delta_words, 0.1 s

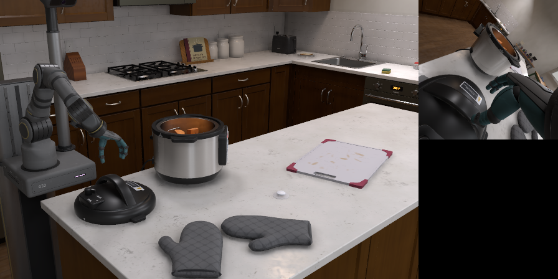R -330 571 1463, 0 100 0, 76 0 65, 59, tips 13 3 105, 18 75 106, 3 75 105. Base. Camera 753, 0 33 95, 100 0 0

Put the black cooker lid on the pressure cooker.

R down 24 away 1 tipaway 0t500500500i500500500m500500501
